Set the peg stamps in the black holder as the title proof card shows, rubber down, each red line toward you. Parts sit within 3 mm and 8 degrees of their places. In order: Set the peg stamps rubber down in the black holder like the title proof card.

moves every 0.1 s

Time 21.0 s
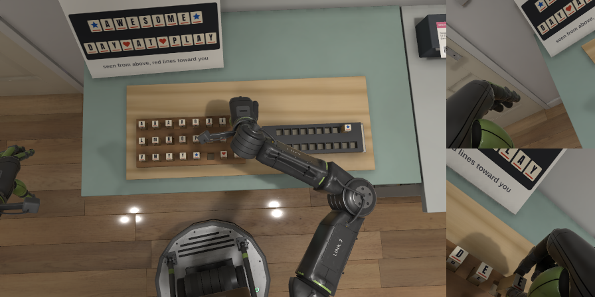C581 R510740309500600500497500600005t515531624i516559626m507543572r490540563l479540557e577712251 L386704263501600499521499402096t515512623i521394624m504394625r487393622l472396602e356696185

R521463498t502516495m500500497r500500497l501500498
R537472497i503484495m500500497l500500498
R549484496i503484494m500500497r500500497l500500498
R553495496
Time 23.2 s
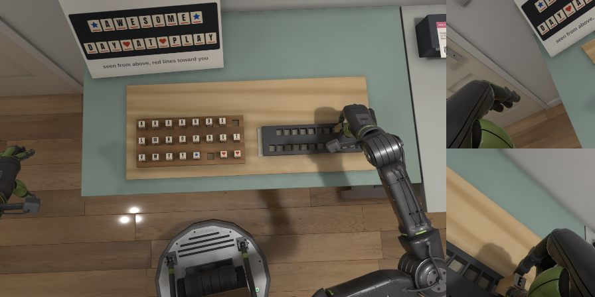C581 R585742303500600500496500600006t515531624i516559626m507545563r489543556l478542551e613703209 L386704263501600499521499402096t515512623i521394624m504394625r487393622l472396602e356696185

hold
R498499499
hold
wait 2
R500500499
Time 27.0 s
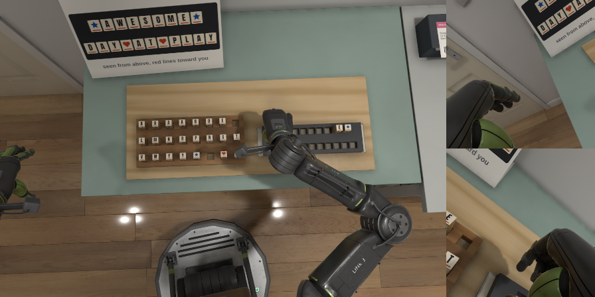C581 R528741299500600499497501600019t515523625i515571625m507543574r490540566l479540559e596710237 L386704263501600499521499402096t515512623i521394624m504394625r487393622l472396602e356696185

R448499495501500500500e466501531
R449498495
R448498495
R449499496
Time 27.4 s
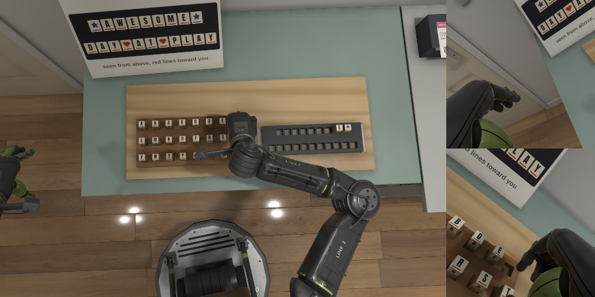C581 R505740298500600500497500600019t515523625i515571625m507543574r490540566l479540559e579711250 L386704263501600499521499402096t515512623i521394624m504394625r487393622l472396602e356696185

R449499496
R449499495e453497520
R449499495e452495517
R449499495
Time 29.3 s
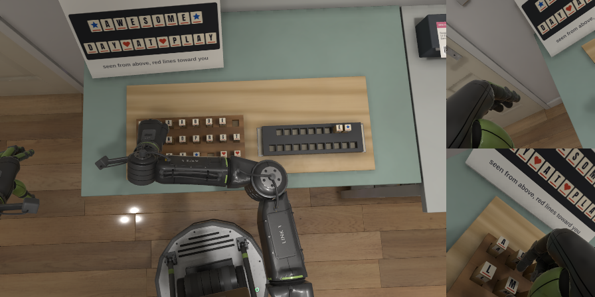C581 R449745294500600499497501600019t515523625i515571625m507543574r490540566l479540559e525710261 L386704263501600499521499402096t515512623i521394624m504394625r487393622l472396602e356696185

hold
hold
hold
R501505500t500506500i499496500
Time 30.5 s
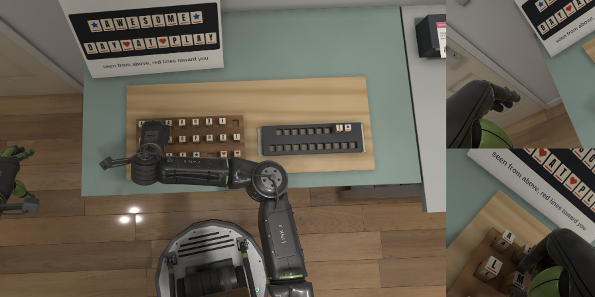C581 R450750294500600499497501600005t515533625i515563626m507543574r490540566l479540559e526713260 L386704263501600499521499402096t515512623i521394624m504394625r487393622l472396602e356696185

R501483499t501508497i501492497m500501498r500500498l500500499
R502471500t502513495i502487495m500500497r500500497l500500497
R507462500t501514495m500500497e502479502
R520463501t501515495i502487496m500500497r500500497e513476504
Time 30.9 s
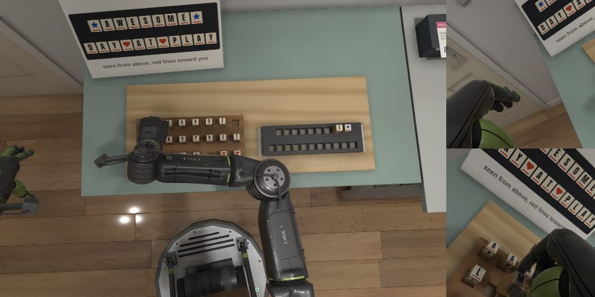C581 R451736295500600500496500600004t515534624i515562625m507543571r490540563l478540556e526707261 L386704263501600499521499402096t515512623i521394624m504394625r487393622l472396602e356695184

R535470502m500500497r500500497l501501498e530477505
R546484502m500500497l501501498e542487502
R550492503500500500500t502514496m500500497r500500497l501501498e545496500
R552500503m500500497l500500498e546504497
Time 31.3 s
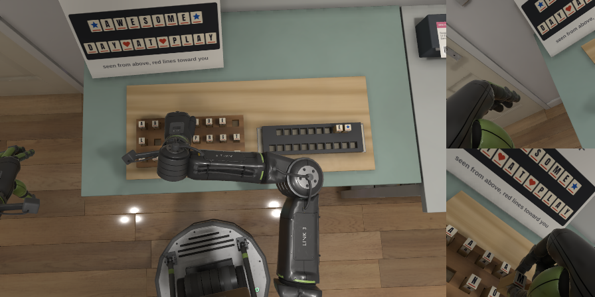C581 R471731296500600500497500600004t515534624i515562625m507544568r490540560l479541554e544702262 L386704263501600499521499402096t515512623i521394624m504394625r487393622l472396602e356696185

R551499503m500500497r500501497l500500498e547503493
R552499502e546502490
R551499502m500500497r500501498l500501498
R552499503
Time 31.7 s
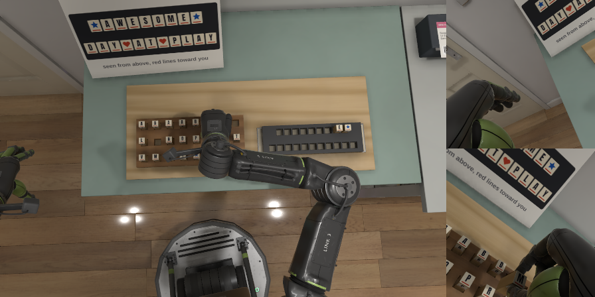C581 R494731297500600500497500600004t515534624i515562625m507544564r490541557l478541552e565703258 L386704263501600499521499402096t515512623i521394624m504394625r487393622l472396602e356696185

R552499503
R552499503m499501499r499501499
R551500503
R551499503
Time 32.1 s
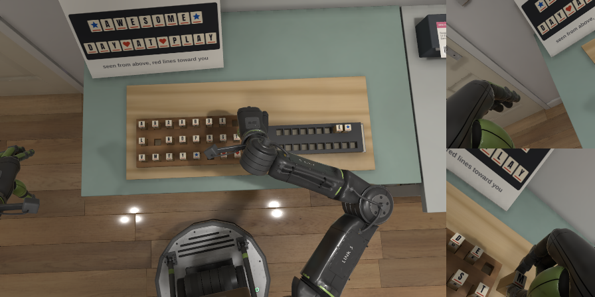C581 R517731299500600500497500600004t515534624i515562625m506545563r490542556l478542551e584705248 L386704263501600499521499402096t515512623i521394624m504394625r487393622l472396602e356696185

R551499503
R552499503
R552499503
R551499503
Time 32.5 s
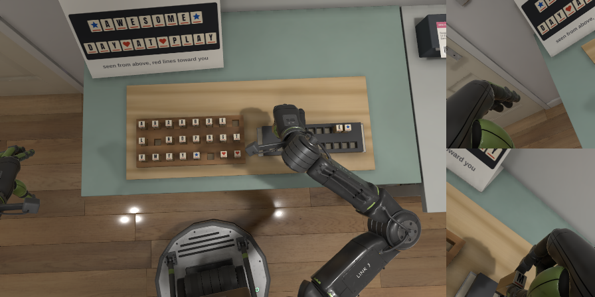C581 R540731300500600500497500600004t515534624i515562625m506545563r490542556l478542551e598706235 L386704263501600499521499402096t515512623i521394624m504394625r487393622l472396602e356696185

R551499502
R551499502
R551500503
R550504503
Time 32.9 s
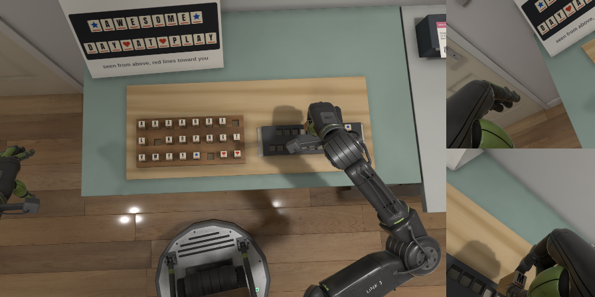C581 R562731302500600500496500600004t515534624i515562625m506545563r490542556l478542551e608705221 L386704263501600499521499402096t515512623i521394624m504394625r487393622l472396602e356696185

R548508502
R541515501
R530520501
R516519500
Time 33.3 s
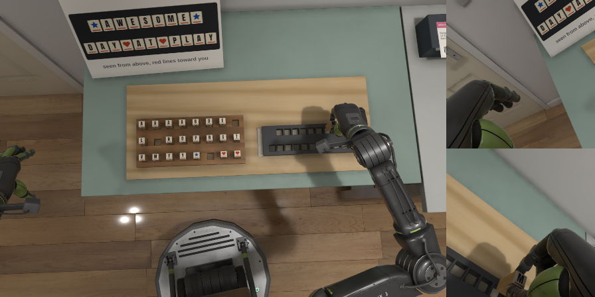C581 R579739303500600500497500600004t515534624i515562625m506545563r490542556l478542551e612704212 L386704263501600499521499402096t515512623i521394624m504394625r487393622l472396602e356696185

R506514500
R501507500500500500500
hold
R499499499
hold
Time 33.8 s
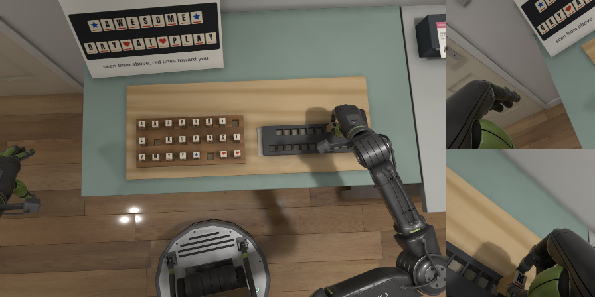C581 R579742303500600500497500600004t515534624i515562625m506545563r490542556l478542551e613704211 L386704263501600499521499402096t515512623i521394624m504394625r487393622l472396602e356696185

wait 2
R498499499
hold
R498498499
R499498499
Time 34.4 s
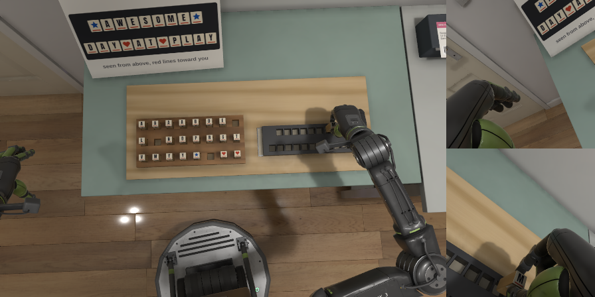C581 R579742303500600500497500600004t515534624i515562625m506545563r490542556l478542551e613704211 L386704263501600499521499402096t515512623i521394624m504394625r487393622l472396602e356696185

hold
hold
R500500499
R501502499
R501504499
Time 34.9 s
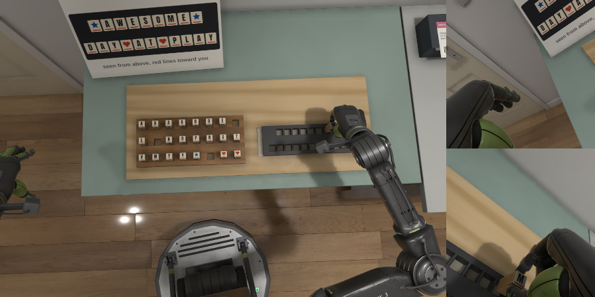C581 R579742303500600500497500600004t515534624i515562625m506545563r490542556l478542551e613704211 L386704263501600499521499402096t515512623i521394624m504394625r487393622l472396602e356696185

R501505499
R500505499
R500504499
R500504499
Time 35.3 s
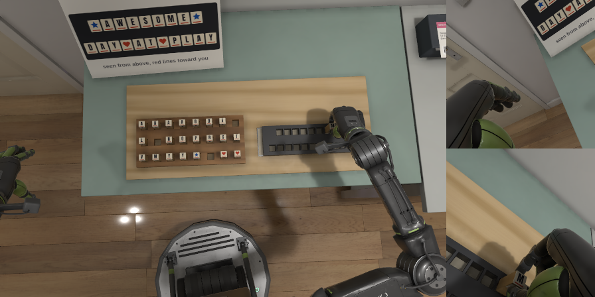C581 R579745303500600500497500600004t515534624i515562625m506545563r490542556l478542551e613704210 L386704263501600499521499402096t515512623i521394624m504394625r487393622l472396602e356696185

R500504499
R499504499
R499505499
R500505499
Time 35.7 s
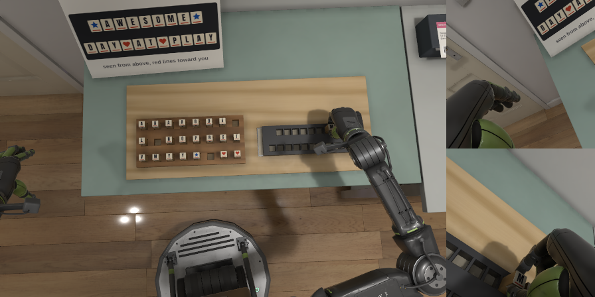C581 R579748303500600500496500600004t515534624i515562625m506545563r490542556l478542551e613704210 L386704263501600499521499402096t515512623i521394624m504394625r487393622l472396602e356696185

R500504499
R500502499
hold
hold
R500500499t501507498i501492498
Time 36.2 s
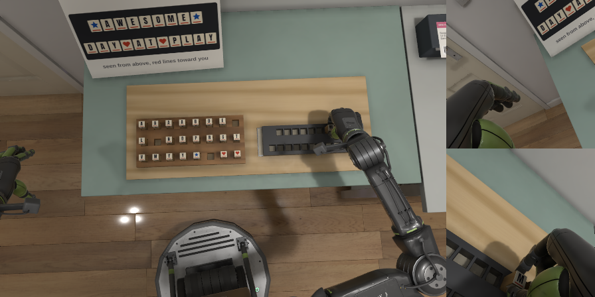C581 R579749303500600500497500600004t515534624i515562625m506545563r490542556l478542551e613704210 L386704263501600499521499402096t515512623i521394624m504394625r487393622l472396602e356696185

Rt500501500i500499500
Rt500498500i500502500
Rt500496500i500504500
R500499500t500490500i500509500m500500502r500499502l500499501
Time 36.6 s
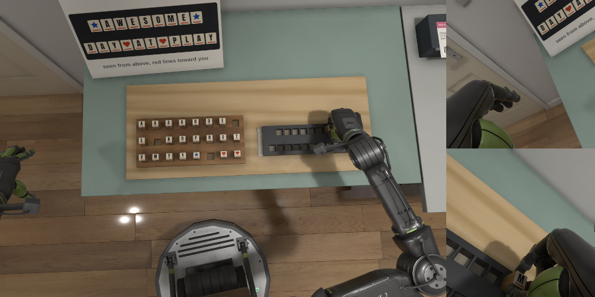C581 R579749302500600500497500600008t515532625i515564625m506545563r490542556l478542551e613704210 L386704263501600499521499402096t515512623i521394624m504394625r487393622l472396602e356696185

R499496500t500490500m500499505r500500504l500499503
R499489499t500493500i500504500m500499504r500499503l500499503
R496484499m500499507r500499506l501498506
R483482498i500499500m500500506l501500503
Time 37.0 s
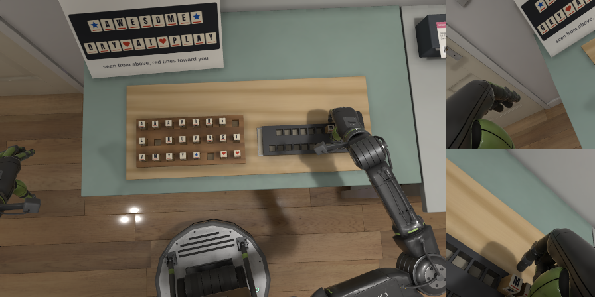C581 R579745303500600500497500600020t515523625i515571625m506543568r490541561l478540555e613704210 L386704263501600499521499402096t515512623i521394624m504394625r487393622l472396602e356696185

R467483497m500500503r500500504l500500503
R456488497m500500502r500500502l500500502e492503520
R450494496m500500502r500500502l501499503e490502523
R448498496l501500501
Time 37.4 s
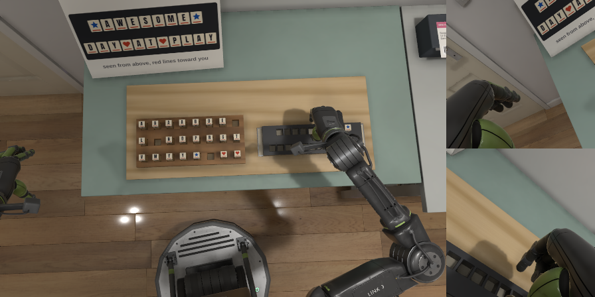C581 R561741301500600500497500600020t515522625i515571625m506543572r490540565l478539559e609705218 L386704263501600499521499402096t515512623i521394624m504394625r487393622l472396602e356696185

R448499495l501500501
R449499495m500500501
R449498496
R448499495
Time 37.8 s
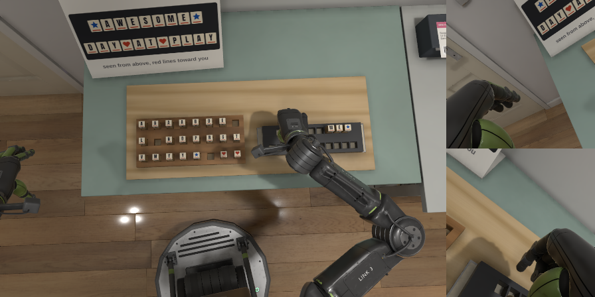C581 R538741300500600500497500600020t515522625i515571625m506543574r490540566l479539560e600708232 L386704263501600499521499402096t515512623i521394624m504394625r487393622l472396602e356696185

R449499495
R449499495e466502532
R450499496e464501530
R449498496e460501529
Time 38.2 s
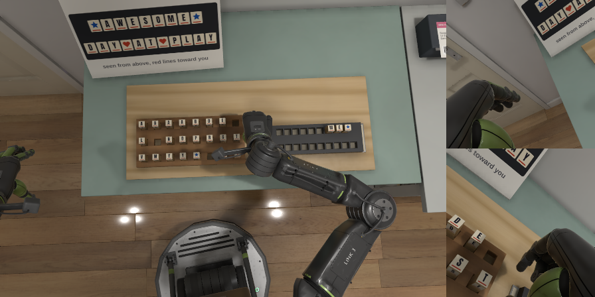C581 R515741298500600500497500600020t515522625i515571625m506543574r490540566l479539560e585710246 L386704263501600499521499402096t515512623i521394624m504394625r487393622l472396602e356696185

R449499495e459501526
R450499495e457500523
R450499495e456501520
R450499495e452498518
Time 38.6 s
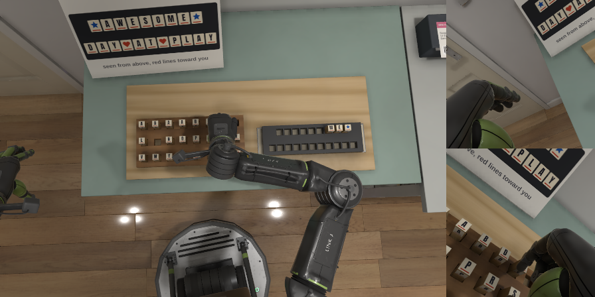C581 R492741297500600499497501600020t515522625i515571625m506543574r490540566l479539560e566710257 L386704263501600499521499402096t515512623i521394624m504394625r487393622l472396602e356696185

R451499496
R456501496
R464505496
R477508497
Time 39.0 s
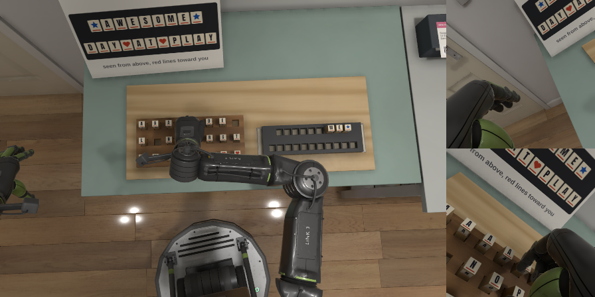C581 R472742295500600499497501600020t515522625i515571625m506543574r490540566l479539560e547710261 L386704263501600499521499402096t515512623i521394624m504394625r487393622l472396602e356696185

R489509498
hold
R501501500
hold
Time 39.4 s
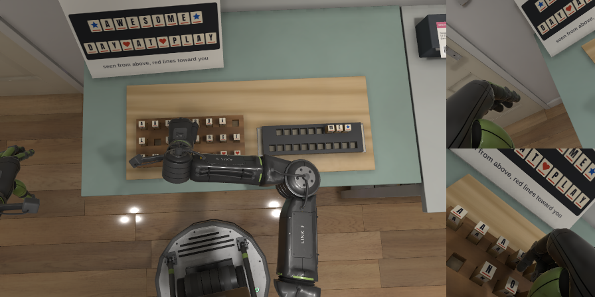C581 R469745295500600499497501600020t515522625i515571625m506543574r490540566l479539560e545712261 L386704263501600499521499402096t515512623i521394624m504394625r487393622l472396602e356696185

R501499499
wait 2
R502499500
R503499500
hold
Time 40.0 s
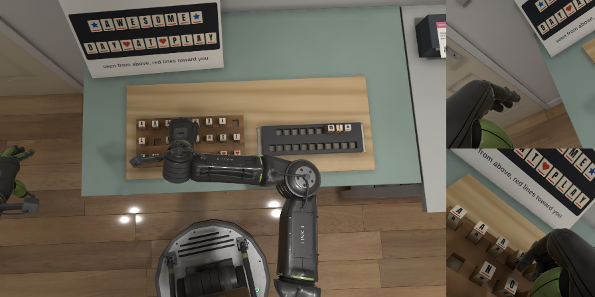C581 R469745295500600499497501600020t515522625i515571625m506543574r490540566l479539560e545712261 L386704263501600499521499402096t515512623i521394624m504394625r487393622l472396602e356696185

hold
hold
R501505499501500500500t500506500i500495500
R501511499
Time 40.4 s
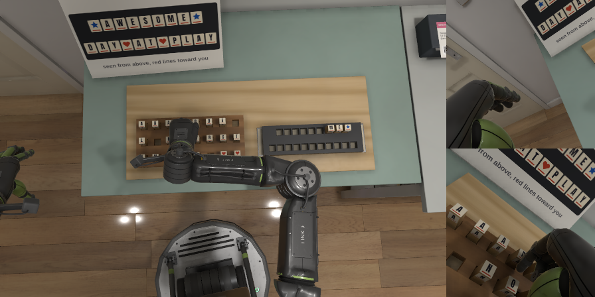C581 R469747295500600500497500600016t515525625i515569626m506543574r490540566l479539560e545712261 L386704263501600499521499402096t515512623i521394624m504394625r487393622l472396602e356696185

R501512499i500495500
R501509499t500505500i500494500
R501505499t500504500
Rt500504500i500494500
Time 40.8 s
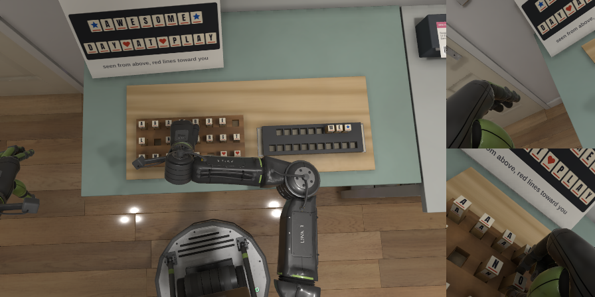C581 R469750295500600500497500600007t515531625i515563626m506543574r490540566l479539560e545715261 L386704263501600499521499402096t515512623i521394624m504394625r487393622l472396602e356696185

Rt500505500i500494500
R501497499t500501499i500498499
R501491499t500507498i501493498m500500499r500500499l500500499
R502482499t501512496i502488496m500500497r500500497l500500497
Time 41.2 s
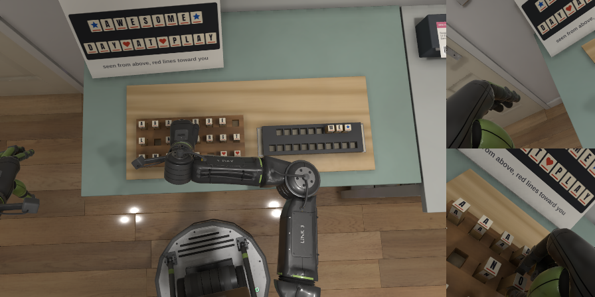C581 R469748295500600500497500600006t515532624i515561626m506543574r490540565l479539559e545714261 L386705263501600499521499402096t515512623i521394624m504394625r487393622l472396602e356696185

R504468500t501515495i502486495e500481502
R508459500m500500497r500500497l501500497e503475502
R524463501t502515495i503486495m500500497r500500497l501501498
R540474502t502515496m500500497l501501498
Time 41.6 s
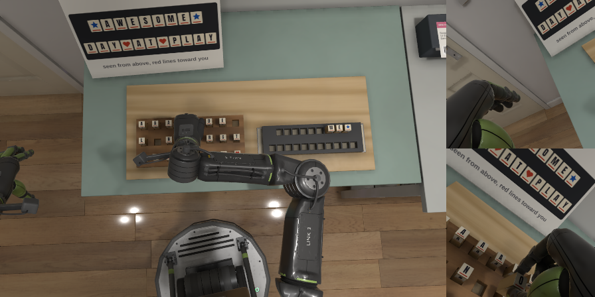C581 R477733295500600500497500600005t515533624i516560625m506543570r490540562l479540555e549706261 L386705263501600499521499402096t515512623i521394624m504394625r487393622l472396602e356696185

R551485504i502486495m500500497r500500497l500500498
R554495504
R555500504m500500497r500501497l500500498
R554499503e545501480
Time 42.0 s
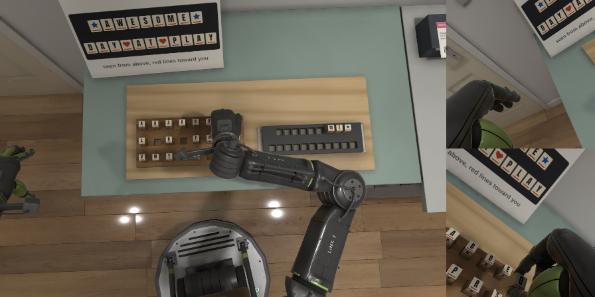C581 R500731297500600500496500600005t515533624i516560625m506544567r490541559l479540553e569707256 L386704263501600499521499402096t515512623i521394624m504394625r487393622l472396602e356696185

R554499503e546499476
R555499503m500500497r500501498l500501498
R555500503499500500500
R555499504
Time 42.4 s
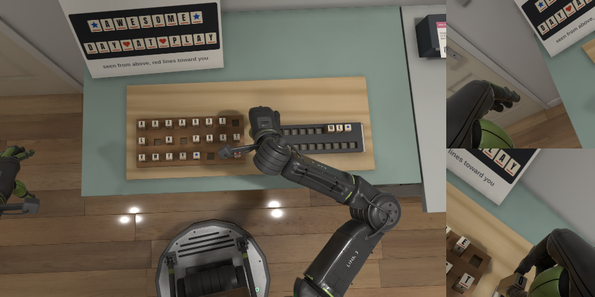C581 R524731299500600500496500600005t515533624i516560625m506544563r490542557l478541551e589707244 L386704263501600499521499402096t515512623i521394624m504394625r487393622l472396602e356696185

R554499504m500501499r500501499l500501499
R554499503
R554500503e528494466
R554500504
